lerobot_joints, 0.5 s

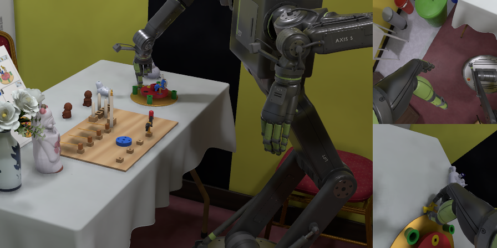R joints 74 81 -122 85 -125 57 -59, 295 -620 760, -6 11 -99, -7 -99 -10, 16, tips 15 24 124, 15 67 124, 6 43 70, -10 40 62, -21 40 55. L joints 65 132 -69 136 101 -77 41, 140 430 1029, -47 -32 -83, -68 -47 56, 96, tips 15 12 123, 21 -106 124, 4 -106 125, -13 -107 122, -28 -104 102. Torso joints 451. Base. Camera 721 1685 1635, -24 -88 -41, -97 24 6
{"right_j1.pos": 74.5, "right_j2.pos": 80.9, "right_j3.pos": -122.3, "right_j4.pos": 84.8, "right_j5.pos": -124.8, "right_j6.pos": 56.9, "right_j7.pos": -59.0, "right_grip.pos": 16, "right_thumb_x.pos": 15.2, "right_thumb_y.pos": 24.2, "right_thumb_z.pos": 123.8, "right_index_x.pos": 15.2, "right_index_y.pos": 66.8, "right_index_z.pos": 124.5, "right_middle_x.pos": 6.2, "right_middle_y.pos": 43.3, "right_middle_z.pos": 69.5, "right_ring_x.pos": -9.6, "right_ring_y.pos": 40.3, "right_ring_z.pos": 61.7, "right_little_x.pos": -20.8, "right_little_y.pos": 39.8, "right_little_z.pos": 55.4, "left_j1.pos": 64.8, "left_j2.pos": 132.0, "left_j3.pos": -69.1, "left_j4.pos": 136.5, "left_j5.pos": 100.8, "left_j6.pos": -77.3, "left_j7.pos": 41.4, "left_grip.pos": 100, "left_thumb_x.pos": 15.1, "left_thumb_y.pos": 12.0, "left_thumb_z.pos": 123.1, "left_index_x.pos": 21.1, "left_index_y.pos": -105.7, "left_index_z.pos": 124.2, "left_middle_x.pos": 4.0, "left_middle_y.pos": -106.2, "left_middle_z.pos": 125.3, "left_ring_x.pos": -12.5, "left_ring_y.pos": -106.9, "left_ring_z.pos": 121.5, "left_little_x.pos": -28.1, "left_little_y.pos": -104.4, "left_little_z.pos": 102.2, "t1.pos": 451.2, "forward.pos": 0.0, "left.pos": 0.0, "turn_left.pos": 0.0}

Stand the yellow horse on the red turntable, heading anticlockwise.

{"right_j1.pos": 76.2, "right_j2.pos": 83.1, "right_j3.pos": -121.1, "right_j4.pos": 87.0, "right_j5.pos": -125.0, "right_j6.pos": 59.5, "right_j7.pos": -60.8, "right_grip.pos": 1, "right_thumb_x.pos": 16.2, "right_thumb_y.pos": 34.4, "right_thumb_z.pos": 121.8, "right_index_x.pos": 17.1, "right_index_y.pos": 56.1, "right_index_z.pos": 121.7, "right_middle_x.pos": 6.3, "right_middle_y.pos": 43.3, "right_middle_z.pos": 64.6, "right_ring_x.pos": -9.5, "right_ring_y.pos": 41.2, "right_ring_z.pos": 57.0, "right_little_x.pos": -21.1, "right_little_y.pos": 40.6, "right_little_z.pos": 52.2, "left_j1.pos": 64.8, "left_j2.pos": 132.0, "left_j3.pos": -69.1, "left_j4.pos": 136.5, "left_j5.pos": 100.8, "left_j6.pos": -77.4, "left_j7.pos": 41.4, "left_grip.pos": 100, "left_thumb_x.pos": 15.1, "left_thumb_y.pos": 12.0, "left_thumb_z.pos": 123.1, "left_index_x.pos": 21.1, "left_index_y.pos": -105.6, "left_index_z.pos": 124.2, "left_middle_x.pos": 4.0, "left_middle_y.pos": -106.2, "left_middle_z.pos": 125.3, "left_ring_x.pos": -12.5, "left_ring_y.pos": -106.9, "left_ring_z.pos": 121.5, "left_little_x.pos": -28.1, "left_little_y.pos": -104.4, "left_little_z.pos": 102.2, "t1.pos": 451.1, "forward.pos": 0.0, "left.pos": 0.1, "turn_left.pos": 0.0}
